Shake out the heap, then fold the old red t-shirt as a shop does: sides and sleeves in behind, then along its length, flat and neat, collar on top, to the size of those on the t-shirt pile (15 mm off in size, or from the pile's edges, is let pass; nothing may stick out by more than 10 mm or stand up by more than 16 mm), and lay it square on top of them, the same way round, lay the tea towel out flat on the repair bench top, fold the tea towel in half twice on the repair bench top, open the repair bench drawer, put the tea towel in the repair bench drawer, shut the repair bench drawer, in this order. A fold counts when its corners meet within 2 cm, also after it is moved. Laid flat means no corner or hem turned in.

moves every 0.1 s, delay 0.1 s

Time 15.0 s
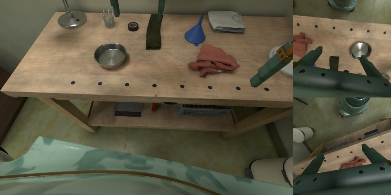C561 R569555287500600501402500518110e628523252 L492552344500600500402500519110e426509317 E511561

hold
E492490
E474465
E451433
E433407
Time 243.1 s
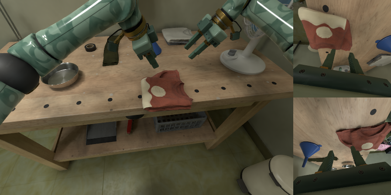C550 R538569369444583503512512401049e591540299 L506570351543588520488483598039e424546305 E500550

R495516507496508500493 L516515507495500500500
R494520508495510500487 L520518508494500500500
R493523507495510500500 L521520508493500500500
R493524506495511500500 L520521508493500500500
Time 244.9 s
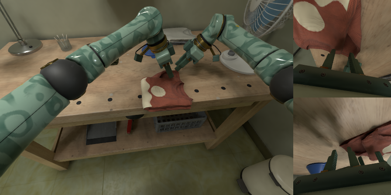C550 R531592375446584507481496402030e582551301 L524589359542591502488503599039e452549304 E500550

hold
R499499500 L500499498500500500497
R497501500 L500501497
R496502500501500500500 L500503497
R496503500 L500504497500500500493
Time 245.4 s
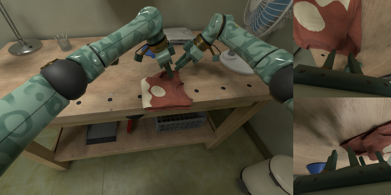C550 R531592375445584507481496402030e582551302 L524589358542591502488503599036e452550304 E500550

R497503500 L501504496500500500491
R497503499 L501504497
R498503499 L500505498
R499504499 L500505499
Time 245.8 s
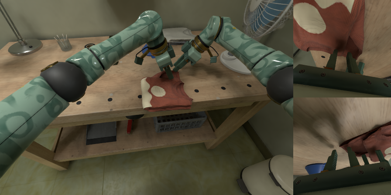C550 R529594375446583508481497402030e581552302 L524591357542591502488503599027e451551304 E500550

R499505499 L500505499
R499505499 L500505499
R500504500 L500505499
R500504500 L500504500
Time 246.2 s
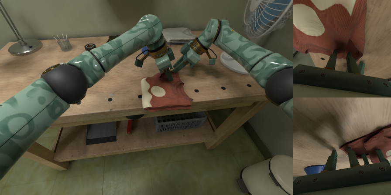C550 R529596375445583508481497402030e581553301 L524594357542591502488503599027e451553304 E500550

R500504499 L500503500
R500499500 L500499500
hold
hold
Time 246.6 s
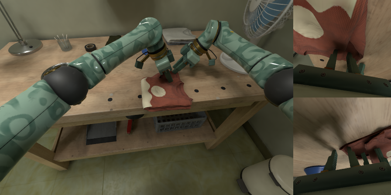C550 R529596376445583508481497402030e580553302 L524595357542591502488503599027e451553304 E500550

R500500499
hold
hold
L499502500
L499504500499499500500
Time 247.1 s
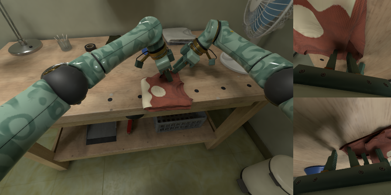C550 R529596376445583508481497402030e580553302 L524595357542591502488503599027e451553303 E500550

hold
L500501499
L500500499501500501473
hold
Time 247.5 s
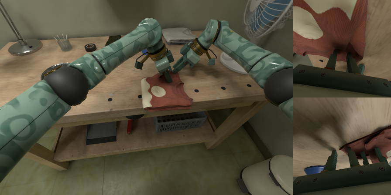C550 R529596376445583508481497402030e580553302 L524596357542591502487504599024e451554303 E500550

L500499500500500500500
hold
hold
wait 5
L501500498
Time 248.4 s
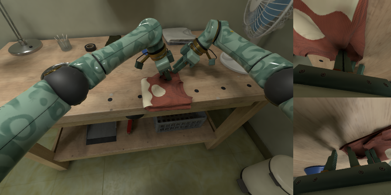C550 R529596376445583508481497402030e580553302 L524596357542591502487504599002e451554303 E500550

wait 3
R499500499
R499501499
R499501500
R499502500
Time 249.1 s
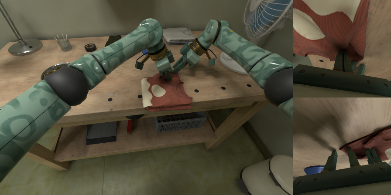C550 R529596376445583508481497402030e580553302 L524596357542591502487504599002e451554303 E500550

R499502500500499500470
hold
hold
R500502500
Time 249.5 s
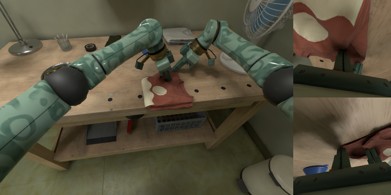C550 R528596376445583507482497402002e580553302 L524596357542591502487504599002e451554304 E500550

hold
hold
hold
hold
R500503500
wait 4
R500502500500501500500 L500496500
R500501500 L499493500
R500499500 L499489499500501500500
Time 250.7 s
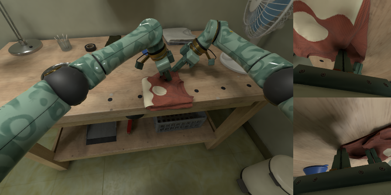C550 R528596376445583508481497402002e580553302 L524596357542591502487504599002e451553304 E500550

R501497499 L499486498
R501495498 L499485496
R501494498 L498486495
R501494497500501500500 L497487495
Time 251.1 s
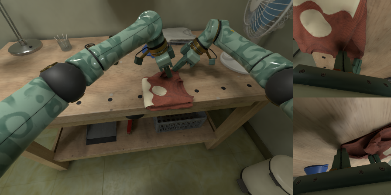C550 R529595375445583508481497402002e581553301 L524590356542591502488504599002e450551304 E500550

R501495496 L497488493
R501495496 L498488491
R501494495 L497488491
R501495495 L497490492
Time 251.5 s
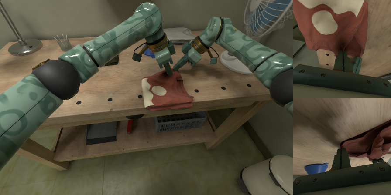C550 R529593374445583508480497402002e583552301 L522585353542591502488503599002e446550305 E500550

R501497496 L498493493
R500498498
L500499498
hold
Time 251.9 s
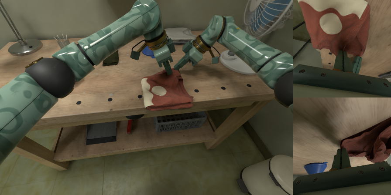C550 R530592373445583508480497402002e585552300 L521582351542591502488504599002e444549305 E500550

hold
R501497497 L500499499
R501495494 L500498497501500499500
R503493490500499500500 L499497496
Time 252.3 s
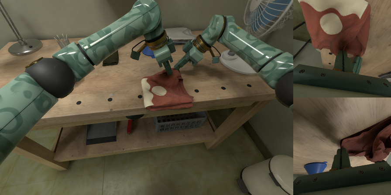C550 R530591372445583508480497402002e586552300 L522582351542591502488504599002e444549305 E500550

R503492487 L499497495
R503494485 L499497495
R504496485 L499497495
R504498485 L499498495
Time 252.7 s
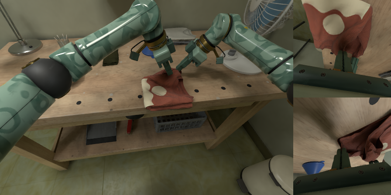C550 R531589367445583508481497402002e592553297 L521581349543590502488503599002e442550305 E500550

R503501484 L499498495
R502502484 L499499496
R503502485 L498499496
R503504485 L498499497
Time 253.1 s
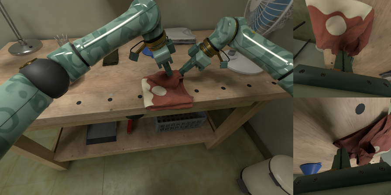C550 R533589360445583508481497402002e598554293 L521581347543590502488503599002e440550305 E500550

R501505485 L499499498
R501506486 L500499498
R502508487
R501507490 L500499499
